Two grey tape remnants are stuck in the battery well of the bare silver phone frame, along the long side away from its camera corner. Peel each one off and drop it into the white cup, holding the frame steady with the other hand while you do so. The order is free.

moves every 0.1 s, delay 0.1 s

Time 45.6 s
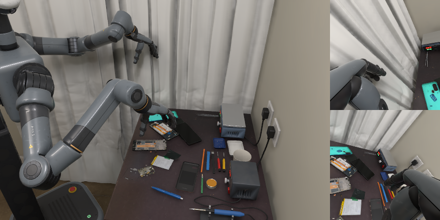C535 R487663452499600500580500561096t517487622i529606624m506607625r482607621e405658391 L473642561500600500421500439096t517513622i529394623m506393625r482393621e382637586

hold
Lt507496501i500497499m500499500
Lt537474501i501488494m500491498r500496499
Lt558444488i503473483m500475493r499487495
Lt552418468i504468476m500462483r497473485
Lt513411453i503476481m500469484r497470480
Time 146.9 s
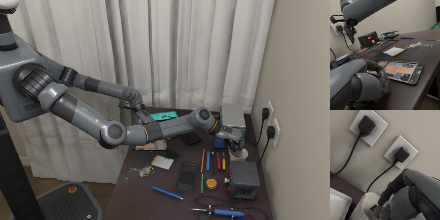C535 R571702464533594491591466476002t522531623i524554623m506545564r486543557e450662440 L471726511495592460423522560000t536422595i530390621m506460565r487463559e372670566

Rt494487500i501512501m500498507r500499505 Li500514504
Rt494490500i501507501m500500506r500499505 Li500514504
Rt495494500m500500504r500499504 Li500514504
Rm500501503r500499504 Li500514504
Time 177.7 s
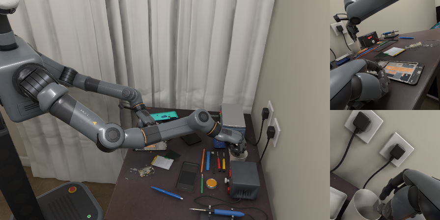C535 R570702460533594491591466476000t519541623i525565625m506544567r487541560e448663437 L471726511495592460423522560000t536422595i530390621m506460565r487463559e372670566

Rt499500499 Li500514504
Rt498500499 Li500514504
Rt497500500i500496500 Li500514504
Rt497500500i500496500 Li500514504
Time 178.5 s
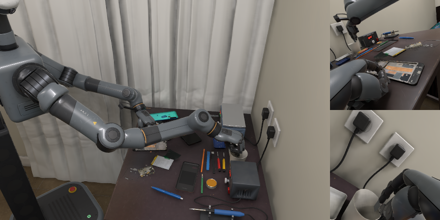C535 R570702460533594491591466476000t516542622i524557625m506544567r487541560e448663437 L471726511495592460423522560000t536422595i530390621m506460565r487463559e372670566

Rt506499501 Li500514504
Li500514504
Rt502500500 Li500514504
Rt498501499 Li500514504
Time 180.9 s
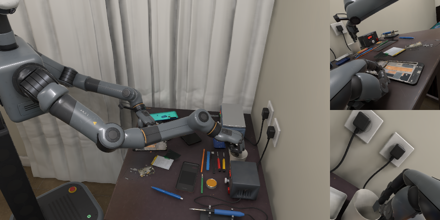C535 R570702460533594491591466476000t518541623i524555625m506544567r487541560e448663437 L471726512495592460423522560000t536422595i530389620m506460565r487463559e372670566

Rt506499500 Li500515505
Rt503500500 Li500515504
Rt499500500 Li500514504
Rt494501499 Li500514504
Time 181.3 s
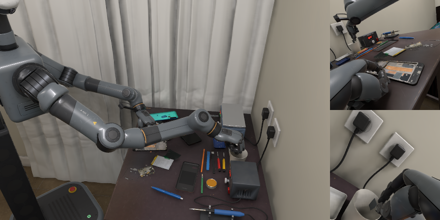C535 R570702460533594491591466476000t522540623i524555625m506544567r487541560e448663437 L471726511495592460423522560000t536422595i530390621m506460565r487463559e372670566

Rt493501499i500504500 Li500514504
Rt493502499 Li500514504
Rt494501499 Li500514504
Rt498501500i500503500 Li500514504
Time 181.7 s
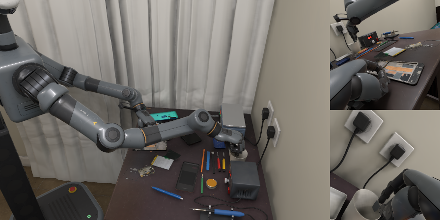C535 R570702460533594491591466476000t513542622i525559625m506544567r487541560e448663437 L471726511495592460423522560000t536422595i530390621m506460565r487463559e372670566

Rt502500500 Li500514504
Rt507499501 Li500514504
Li500514504
Rt507499501 Li500514504
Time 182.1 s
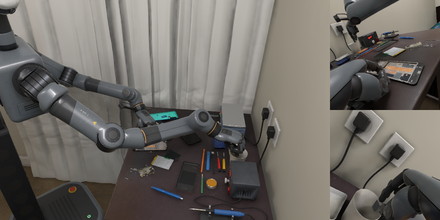C535 R570702460533594491591466476000t518541623i525560625m506544567r487541560e448663437 L471726511495592460423522560000t536422595i530390621m506460565r487463559e372670566

Rt505499500 Li500514503
Rt503500500 Li500514503
Rt498500500 Li500514504
Rt493501500 Li500515504
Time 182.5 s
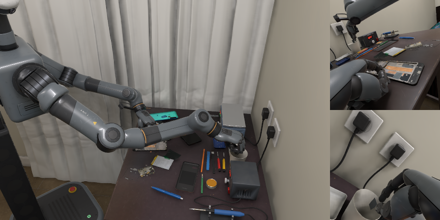C535 R570702460533594491591466476000t522540623i525560625m506544567r487541560e448663437 L471726511495592460423522560000t536422595i530390620m506460565r487463559e372670566

Rt493501499 Li500515504
Rt493501499 Li500515504
R502500500498498499500t495501499 Li500515504
R507496500494494496500t498500500 Li500516504
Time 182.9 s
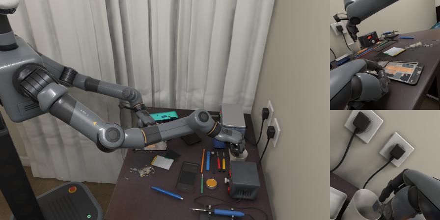C535 R570702460533594491591465477000t513542622i525560625m506544567r487541560e448663437 L471726511495592460423522560000t536422595i530390620m506460565r487463559e372670566

R511493499491491494500t503499500 Li500516505
R513492499490489493500t507499501 Li500516505
R513493498490489493500t507499501 Li500516505
R512498498492492494500t507499501 Li500515504
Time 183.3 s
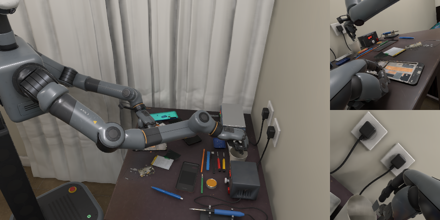C535 R575698459544588483589455497000t519541623i525561625m506544567r487541560e449661435 L471726511495592460423522560000t536422595i530390621m506460565r487463559e372670566

R510503498494495494500 Li500515504
R509505499494495494500t501500500 Li500515504
R508505499495496494500t496501499 Li500515504
R505503499497498497500t493501499 Li500515504
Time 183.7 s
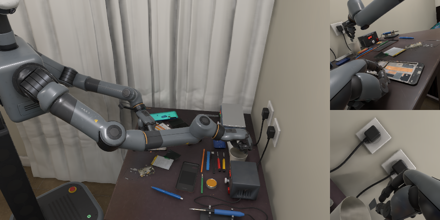C535 R579698458553582479585447507000t521540623i525561625m506544567r487541560e449661437 L471726511495592460423522560000t536422595i530390621m506460565r487463559e372670566

R502502500499499499500t493501499 Li500515504
Rt493501499 Li500515504
Li500515504
Rt501500500 Li500515504
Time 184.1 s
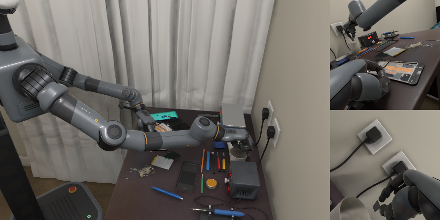C535 R579698458554582479584447509000t513542622i525561625m506544567r487541560e449661437 L471726511495592460423522560000t536422595i530390621m506460565r487463559e372670566

Rt506499501 Li500515504
Li500515504
Rt507499501 Li500515504
Rt506499501 Li500515504
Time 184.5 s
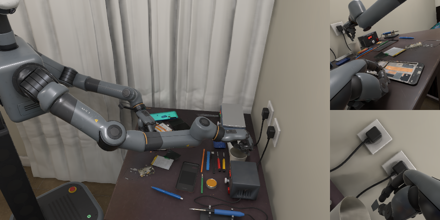C535 R579698458554582479584447509000t519541623i525561625m506544567r487541560e449661437 L471726511495592460423522560000t536422595i530390621m506460565r487463559e372670566

Rt504499500 Li500515504
Rt499500500 Li500515504
Rt494501499 Li500515504
Rt493501499 Li500515504
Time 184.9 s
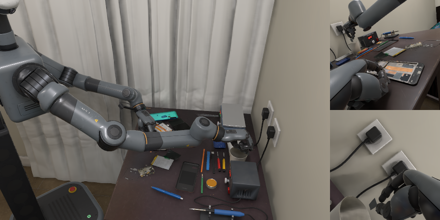C535 R579698458554582479584447509000t520540623i525561625m506544567r487541560e449661437 L471726511495592460423522560000t536422595i530390621m506460565r487463559e372670566

Rt493501499 Li500515504
Rt494501499 Li500515504
R502502501t497501500 Li500515504
R505504505502501501500t502500501 Li500515504
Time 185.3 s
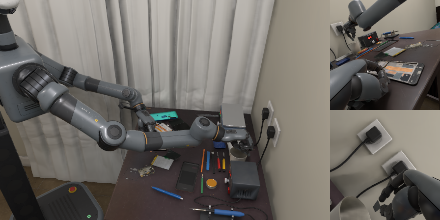C535 R579698458554582479584447509000t512542622i525561625m506544567r487541560e450661437 L471726511495592460423522560000t536422595i530390621m506460565r487463559e372670566

R508506510504502501500t507499501 Li500515504
R507508509504501501500 Li500515504
R503510503502500501500t507499500 Li500514504
R500508499502499505500t505499500 Li500514504
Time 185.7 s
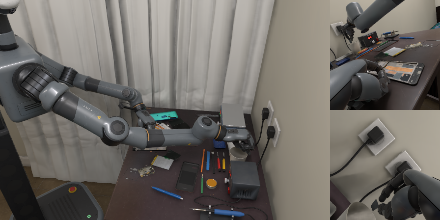C535 R581701461552583482585448505000t520541623i525561625m506544567r487541560e451660443 L471726511495592460423522560000t536422595i530390621m506460565r487463559e372670566

R499504500503498510500t503499500 Li500515504
R499502501504497512500t498500500 Li500515504
R499503502504498511500t493501500 Li500514504
R499503501502499507500 Li500515504
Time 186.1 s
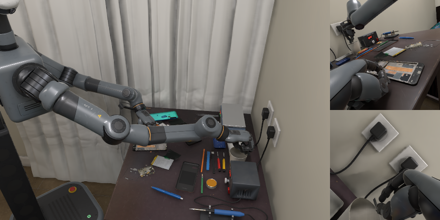C535 R580703462540591488592460505000t520540623i525561625m506544567r487541560e453657442 L471726511495592460423522560000t536422595i530390621m506460565r487463559e372670566

R500502501t493501499 Li500515505
Rt495501499 Li500515505
Rt498501499 Li500515504
Rt503500500 Li500514504
